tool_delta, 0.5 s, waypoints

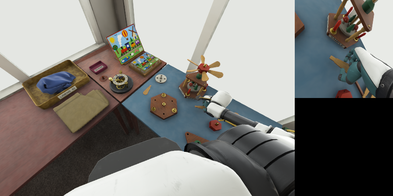R 387 690 372, 3 98 -20, 23 18 96, 14, tips 17 26 107, 17 66 108, 7 45 63, -10 42 56, -22 41 51. Base. Camera 732, 0 83 55, 100 0 0

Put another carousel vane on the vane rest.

R446542497513498434486t500504498i501493497m500499501r500500500l500500500 B500500500
